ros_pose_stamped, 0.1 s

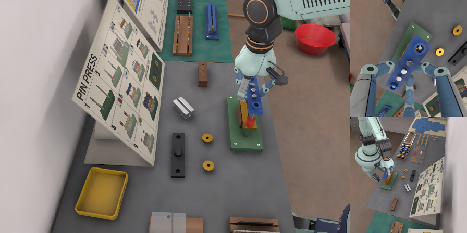R 383 -155 140, -5 -2 -100, 94 35 -5, 34, tips 0 -33 147, 15 13 144, -17 13 144. Base. Camera 356 408 689, 25 -58 -78, -92 -39 0
pose: {position: {x: 0.3830, y: -0.1554, z: 0.1401}, orientation: {x: -0.570, y: -0.821, z: 0.022, w: 0.014}}
gripper: {position: 0.0338}
thumb: {thumb_x: 0.0000, thumb_y: -0.0329, thumb_z: 0.1473}
index: {index_x: 0.0153, index_y: 0.0134, index_z: 0.1441}
middle: {middle_x: -0.0169, middle_y: 0.0133, middle_z: 0.1443}
base: {forward: 0.0000, left: 0.0000, turn_left: 0.000}

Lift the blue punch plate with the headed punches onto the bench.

pose: {position: {x: 0.3829, y: -0.1554, z: 0.1716}, orientation: {x: -0.570, y: -0.821, z: 0.022, w: 0.014}}
gripper: {position: 0.0190}
thumb: {thumb_x: 0.0000, thumb_y: -0.0140, thumb_z: 0.1408}
index: {index_x: 0.0098, index_y: 0.0026, index_z: 0.1397}
middle: {middle_x: -0.0110, middle_y: 0.0028, middle_z: 0.1403}
